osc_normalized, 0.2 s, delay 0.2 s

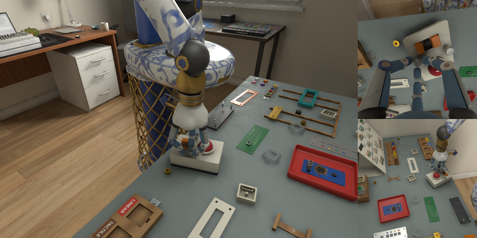R 364 -246 74, -2 0 -100, 35 94 0, 23, tips 0 -20 147, 17 10 147, -17 9 147. Base. Camera 709 -555 480, -65 52 -56, 63 78 -2

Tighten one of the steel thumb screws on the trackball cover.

[0.000, 0.000, 0.000, 0.000, 0.000, 0.000, 0.69, 0.000, 0.009, -0.004, -0.007, -0.004, -0.003, 0.010, -0.003, 0.000, 0.000, 0.000, 0.000]
